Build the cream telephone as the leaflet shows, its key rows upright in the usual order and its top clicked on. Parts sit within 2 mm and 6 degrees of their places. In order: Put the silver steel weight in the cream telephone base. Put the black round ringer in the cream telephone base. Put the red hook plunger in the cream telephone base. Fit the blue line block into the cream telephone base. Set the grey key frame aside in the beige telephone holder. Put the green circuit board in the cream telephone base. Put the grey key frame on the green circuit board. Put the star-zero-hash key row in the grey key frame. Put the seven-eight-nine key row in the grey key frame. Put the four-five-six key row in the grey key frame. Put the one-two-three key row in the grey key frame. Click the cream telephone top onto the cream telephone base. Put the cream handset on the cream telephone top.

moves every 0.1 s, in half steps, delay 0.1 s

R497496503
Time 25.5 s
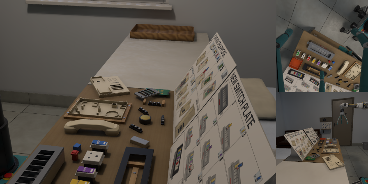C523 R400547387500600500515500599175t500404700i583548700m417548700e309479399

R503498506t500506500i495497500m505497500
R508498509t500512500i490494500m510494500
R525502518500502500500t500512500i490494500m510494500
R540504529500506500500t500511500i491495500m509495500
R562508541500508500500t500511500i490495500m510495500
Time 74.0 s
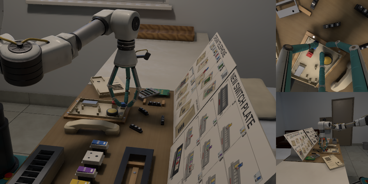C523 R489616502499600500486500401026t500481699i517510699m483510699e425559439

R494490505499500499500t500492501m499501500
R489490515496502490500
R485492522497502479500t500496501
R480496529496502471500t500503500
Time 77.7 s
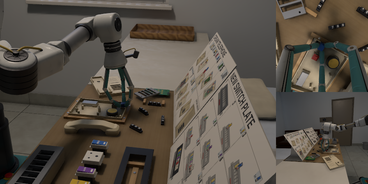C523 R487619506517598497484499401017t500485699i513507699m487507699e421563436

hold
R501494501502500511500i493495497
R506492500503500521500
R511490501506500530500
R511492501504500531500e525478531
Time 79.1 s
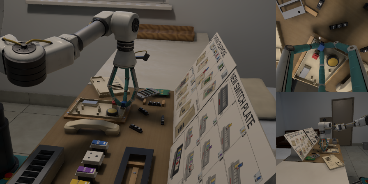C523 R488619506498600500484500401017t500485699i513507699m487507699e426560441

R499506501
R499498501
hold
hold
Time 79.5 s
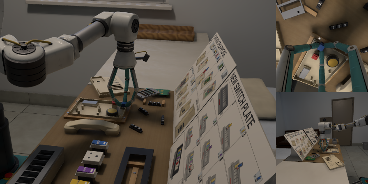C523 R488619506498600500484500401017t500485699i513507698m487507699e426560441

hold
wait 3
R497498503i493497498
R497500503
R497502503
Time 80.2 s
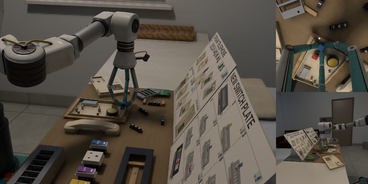C523 R488619506498600500484500401017t500485699i513507699m487507699e426560441

R497504503
hold
hold
R499500501
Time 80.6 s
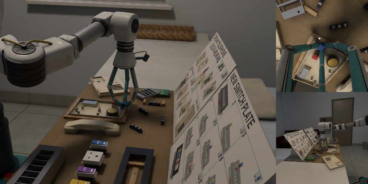C523 R488619506498600500484500401017t500485699i513507698m487507699e426560441

R499496501
hold
hold
hold
R499496501
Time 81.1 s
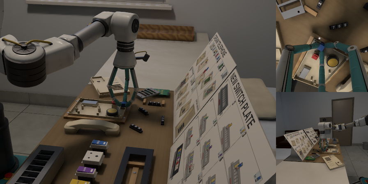C523 R488619506498600500484500401017t500485699i513508699m487507699e426560441

hold
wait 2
Rt500505498i495496498m506496498
R497496503t500502499i498499499m502499499
Rt500499500i501500500m499500500
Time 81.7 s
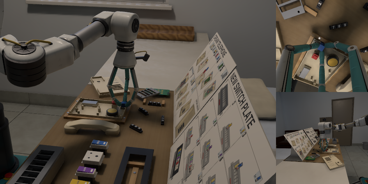C523 R488619506498600500484500401017t500485699i513508699m487507699e426560441

Rt500499500i501501500m499501500
Rt500498500i502501500m498501500
Rt500497500i502501500m498501500
Ri502501500m498501500
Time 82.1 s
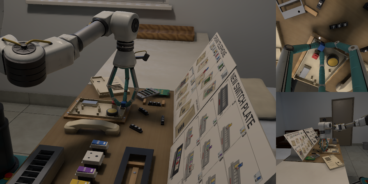C523 R488619506498600500484500401022t500483699i515509699m485508700e426560441

Rm498501500
hold
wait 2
R500490503
R500482503
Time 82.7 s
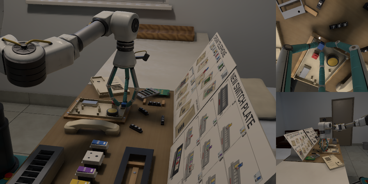C523 R488619506498600500484500401026t500481699i516510699m483510700e426560441

R500470503
R499464501
R499470501
hold
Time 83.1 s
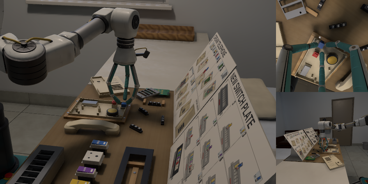C523 R488615506498600500484500401026t500481699i516510699m483510700e426559441

Rt500499500
Ri501500500
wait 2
R501494507500496500500t500494500i505503500m495503500
R508490515500490500500t500489500i510506500m490506500
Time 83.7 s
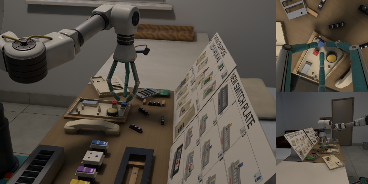C523 R488613506498600500484500401027t500480699i517510699m483510700e426558441

R520488528500478500500t500484500i514508500m486508500
R532490541501468499500t500483500i515509500m485509500
R543494556501458499500t500483500i515509500m485509500
R551496565503452497500t500489500
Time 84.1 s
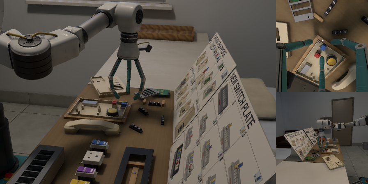C523 R492612511497600501497501400065t500460699i533519699m467519700e429556445

R553498571502446496500
R555498572502444496500
R555498572502444496500
R556498571503444494500e529476582
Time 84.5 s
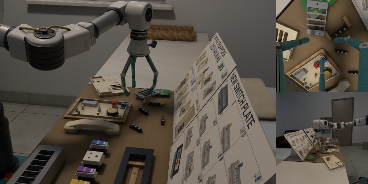C523 R501612522498600501527502404082t500452699i541524699m459524700e435554457

R552502566503448494500
R545506556502454496500
R535514544502466496500
R523522531500476497500
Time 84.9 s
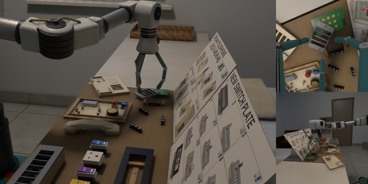C523 R510613532499600502554502416082t500452699i541524699m459524700e439551471

R510522518
R502518509
R500510503501498499500
hold
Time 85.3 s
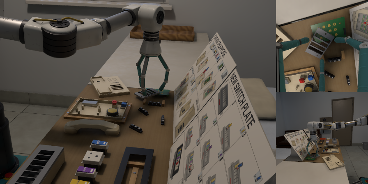C523 R512616535500600502560502420082t500452699i541524699m459524700e440551476

hold
hold
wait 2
R497502500
R497506497
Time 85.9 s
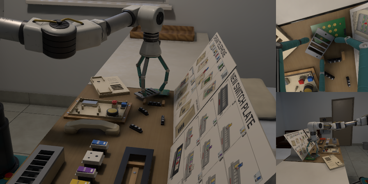C523 R512617535500600503561502421082t500452699i541524699m459524700e440552476

R497508497
R497510500
R499508501
R497506503
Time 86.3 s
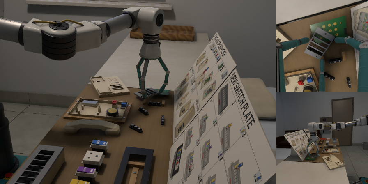C523 R512618535500600503561502421082t500452699i541524699m459524700e439553475

hold
R497500503
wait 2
R499498501t500506500i495497500m505497500
Rt500511500i490494500m510494500
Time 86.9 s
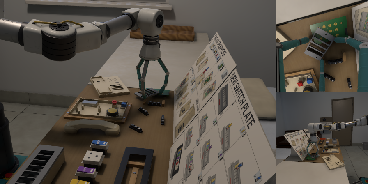C523 R512619535500600503561502421082t500452699i541524699m459524700e439553475

R499498501t500512500i490494500m510494500
Rt500501500i499499500m501499500
Rt500505499i494496499m506496498
Rt500509498i490493498m511493497
Rt500510499i489493498
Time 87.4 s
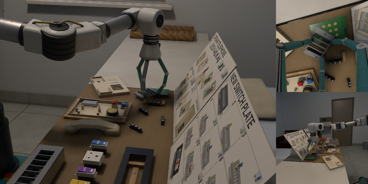C523 R512619535500600503561502421064t500461699i532520699m468520699e439553475

hold
Rm505493499
hold
hold
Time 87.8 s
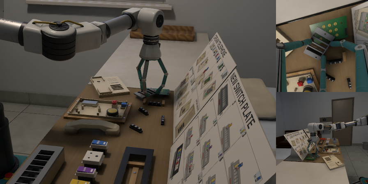C523 R512619535500600503561502421055t500460699i525519698m476519698e439553475

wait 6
R499488501
R499476501
R497464497499494499500
R496458490499484499500
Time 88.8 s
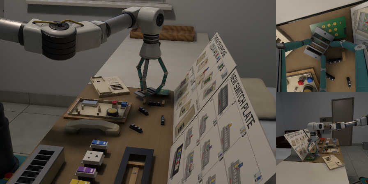C523 R512617535500600503561502421055t500460700i525519698m476519698e439553475

R495462477499464499500
R493468463499444499500e499478469
R490478444499418499500e494482452
R491486427499396499500e489484440
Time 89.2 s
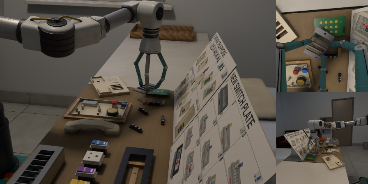C523 R512612530501600503577501436055t500460700i525519698m476519698e439550472

R489492416499380499500e485490433
R489496410499370499500e482492433
R487498409497366500500e478494434
R487498409496364498500e476494435
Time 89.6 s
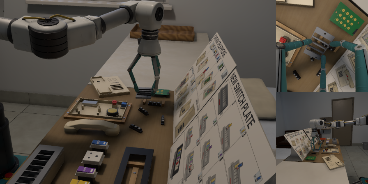C523 R510611516500600502600500498055t500460700i525519698m476519698e437547461

R487498409496364498500e475492436
R487498409497366500500e473492438
R489498413499372501500e473490443
R490500420499380501500
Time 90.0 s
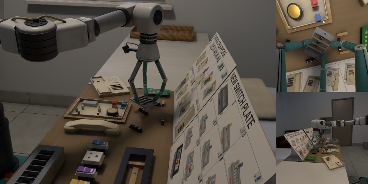C523 R508611500500600500572500569055t500460700i525519698m476519698e433546449

R491506433499400501500
R491512449497422500500
R493520469499448499500
R495526483499470499500
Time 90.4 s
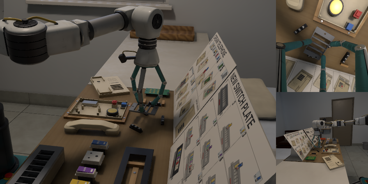C523 R507612489500600500525500597055t500460700i525519698m476519698e429545442

R496528493500486500500
R499528499
R499518501
hold
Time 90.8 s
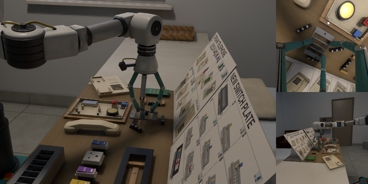C523 R507617487500600500516500599055t500460700i525519698m476519698e428548440

R498500504
hold
hold
R499498501
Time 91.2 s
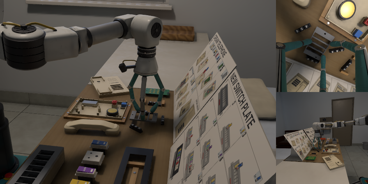C523 R507618488500600500516500599055t500460700i525519698m476519698e428549440

hold
R499502501497500500500
R497506503494498500500
R497510503493498498500
R497512503
R499512501
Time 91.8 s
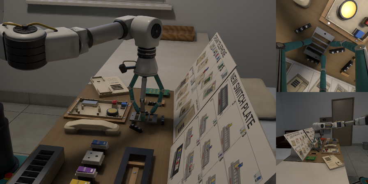C523 R507619487500600498515502599055t500460700i525519698m476519698e428549441

R499512501
R499510501
R499510501
hold
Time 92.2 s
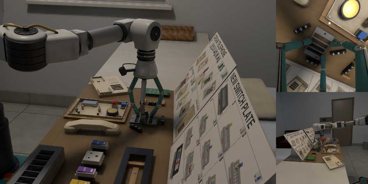C523 R507622487500600497515503599055t500460700i525519698m476519698e428550441

R499504501
R499498501
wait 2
R497498503
hold
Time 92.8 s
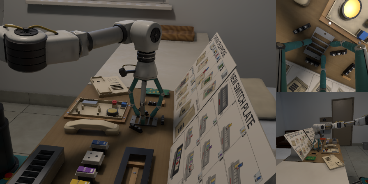C523 R507623487500600497515503599055t500460700i525519698m476519698e428550441

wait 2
Rt500507499i501496500m499496500
Rt500499500i509500501m491500501
Rt500493500i516504501m484504501
Rt500492500i516505501m483505501
Rt500491500i511505501m489505501
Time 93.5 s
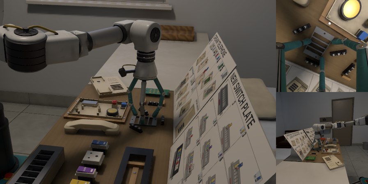C523 R506623487500600497515503599071t500457699i536521699m465521699e428551441

Ri504502500m496502500
Rt500496500i501501500
Rt500498500i499500500
Rt500499500
R499496501t500501500
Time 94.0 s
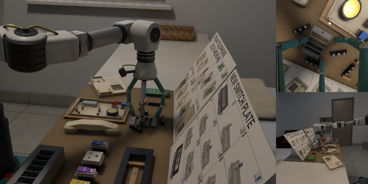C523 R507623487500600497515503599085t500449699i542524700m458524699e428551441

R499490501t500502500
R499480501t500503500
R499468501t500502500
R497462503
R497468503
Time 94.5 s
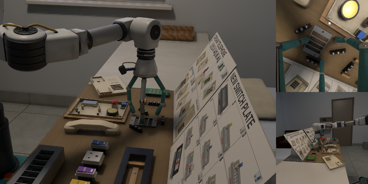C523 R507620487500600497515503599083t500452699i542524700m458524699e428550441

hold
R499490501
hold
hold
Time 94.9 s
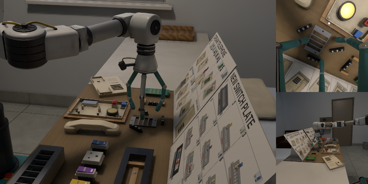C523 R506617487500600497515503599083t500452699i542524700m458524699e428548441

hold
R503482519
R508470539
R518466576
R526476612501502501500
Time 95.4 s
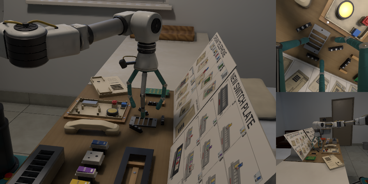C523 R507615489500600497515503599083t500452699i542524700m458524699e429547442

R534486642503502500500e551488616
R539494662
R540496669
R540498672504500499500
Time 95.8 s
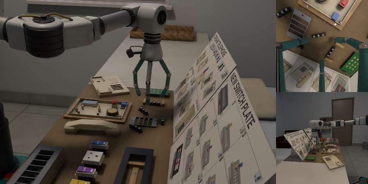C523 R513612510500600498516502599083t500452699i542524700m458524699e437545459

R537502660
R534506645
R524516610
R518524576
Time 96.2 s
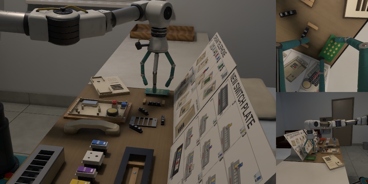C523 R519613537499600500516500599083t500452699i541524700m458524699e442544488

R508526539
R503522516
R498512504
hold
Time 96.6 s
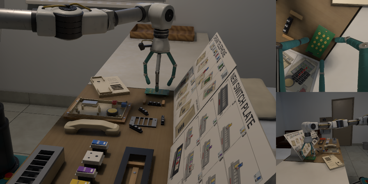C523 R522617547500600500516500599083t500452699i541524700m458524699e441545502

hold
hold
hold
hold
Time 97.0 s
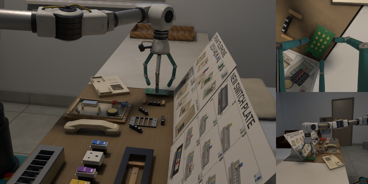C523 R522617547500600500516500599083t500452699i541524700m458524699e441545502

R494498500
R493498498
hold
R494498500
hold
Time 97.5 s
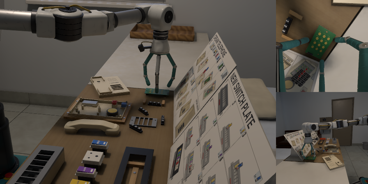C523 R522618546500600500516500599083t500452699i541524700m458524699e441545501

hold
R494504503
R494512503
R494516503
R496514501
